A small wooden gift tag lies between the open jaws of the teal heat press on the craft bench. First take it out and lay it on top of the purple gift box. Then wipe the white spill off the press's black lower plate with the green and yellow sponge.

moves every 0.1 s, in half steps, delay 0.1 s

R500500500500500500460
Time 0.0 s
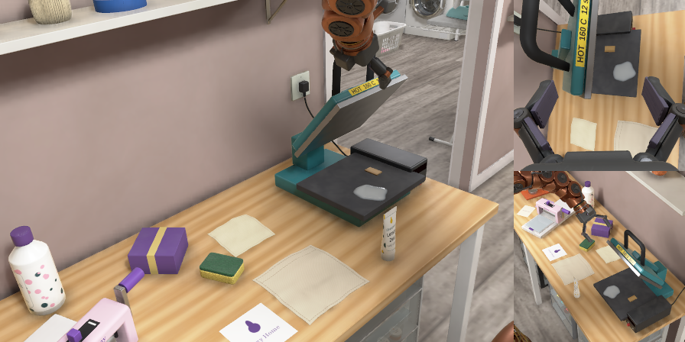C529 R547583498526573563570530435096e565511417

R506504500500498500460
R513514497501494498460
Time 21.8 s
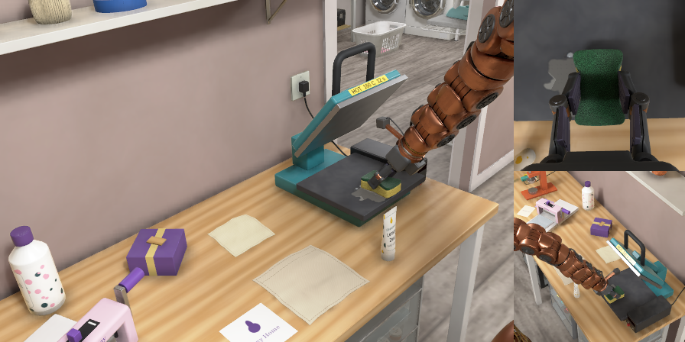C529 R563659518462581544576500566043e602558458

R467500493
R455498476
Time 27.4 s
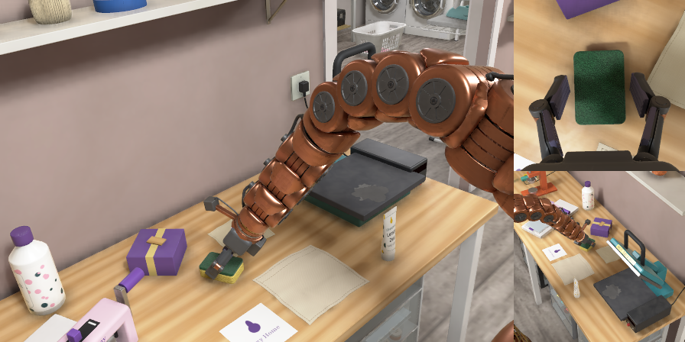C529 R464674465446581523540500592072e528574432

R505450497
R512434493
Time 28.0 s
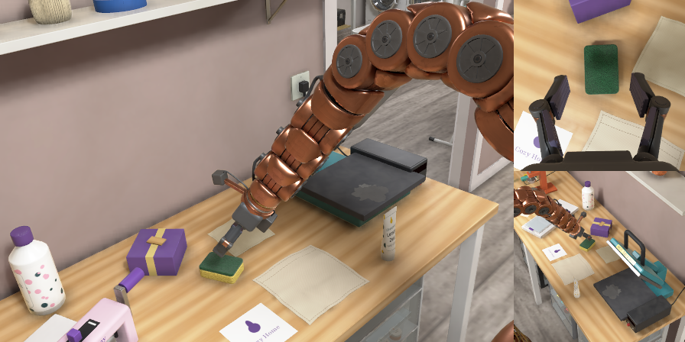C529 R472654461446580524540500592072e536557430

R542464476
R525480484
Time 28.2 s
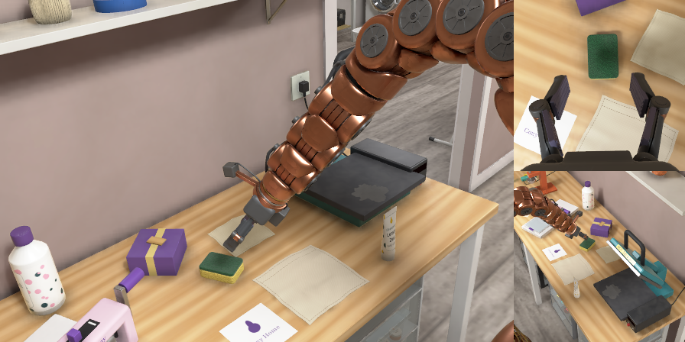C529 R478649457445580524540500592071e545552430

R512490493
hold
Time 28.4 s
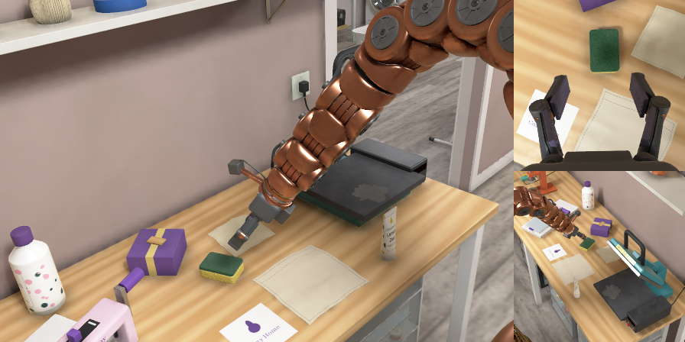C529 R480648456446581524540500592072e548549429

hold
hold
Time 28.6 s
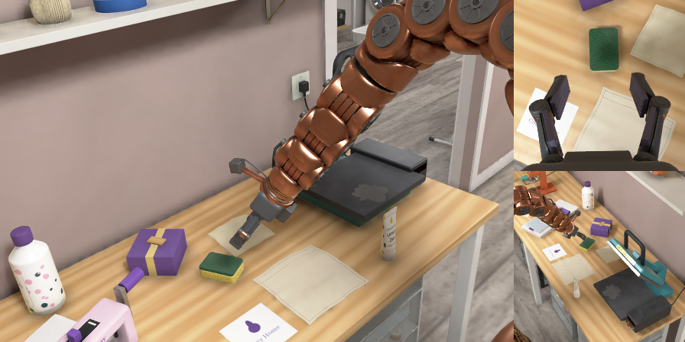C529 R480648456446581524540500592071e549548429

hold
hold
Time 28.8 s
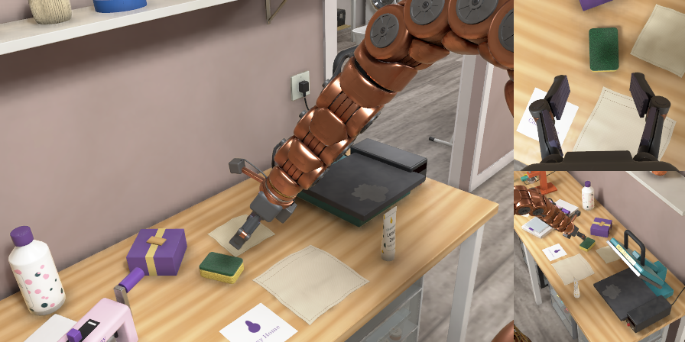C529 R480648456446581523540500592072e548548429

hold
hold
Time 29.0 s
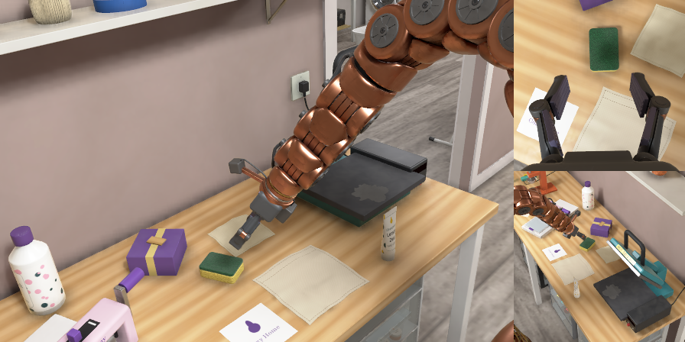C529 R480648456446581523540500592072e548548429

hold
hold
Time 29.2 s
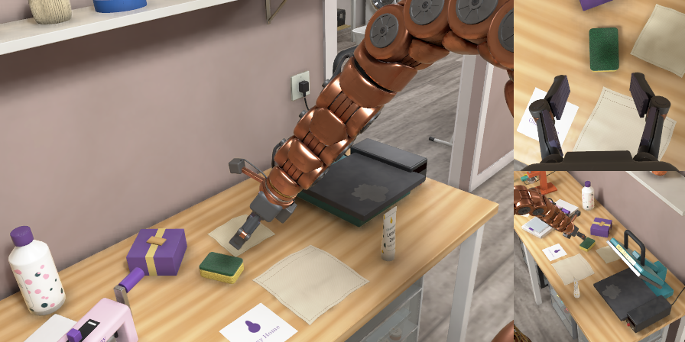C529 R480648456446581523540500592072e548548429

hold
hold
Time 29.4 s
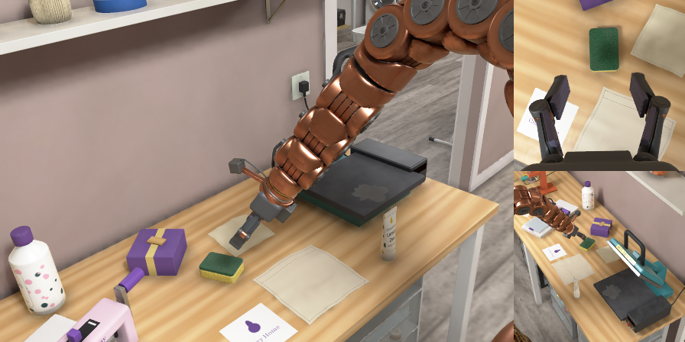C529 R480648456446581523540500592072e548548429

hold
hold
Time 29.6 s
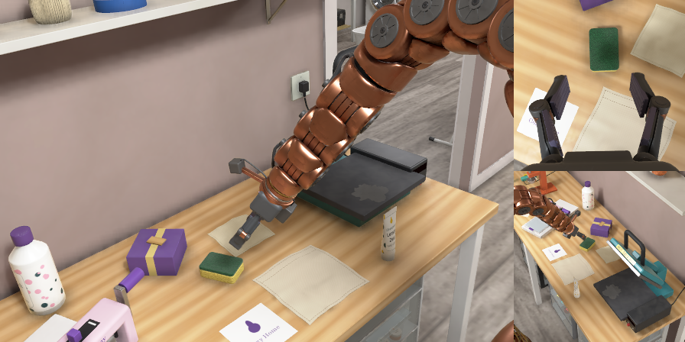C529 R480648456446581523540500592072e548548429

hold
R500500500
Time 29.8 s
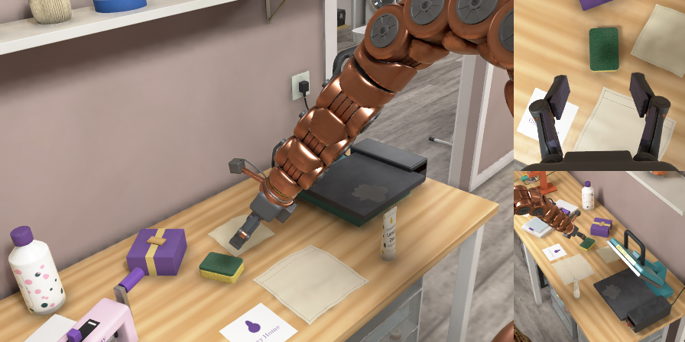C529 R480648456446581523540500592072e548548429

done
